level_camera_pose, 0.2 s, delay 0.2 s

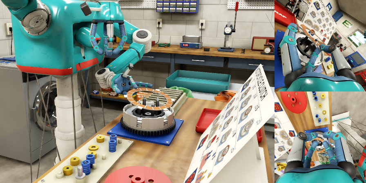R -78 92 719, -1 100 0, -24 -1 97, 24, tips 0 -19 123, 19 0 123, 0 19 123, -19 0 123. L -4 261 946, 62 -1 -78, 0 -100 1, 0, tips 0 5 122, 75 0 122, 0 -5 122, -75 0 121. Base. Camera 1242, 0 28 96, 100 -2 0
R480523430499600500476499597024t500500500i500500500m500500500r500500500 L499565486562499422500400501000t500500500i500500500m500500500r500500500 B500500500

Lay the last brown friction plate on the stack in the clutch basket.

L499571487564499423500400502000t500474478m500534467r500500501
